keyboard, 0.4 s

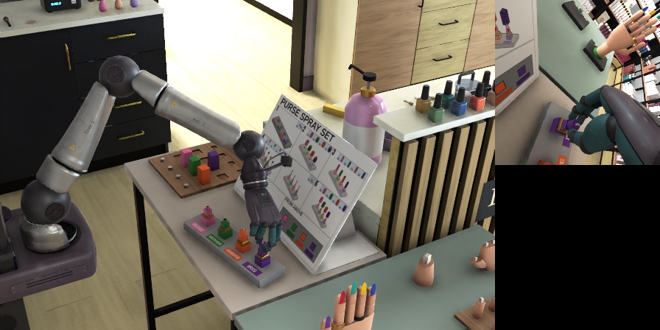R 42 946 1216, -17 98 -4, 50 5 -86, 10, tips 14 34 124, 24 59 125, 7 60 125, -10 43 55, -22 42 51. Base. Camera 1033, 0 51 86, 100 -1 0

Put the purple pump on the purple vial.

> f1 s1 e43 x10
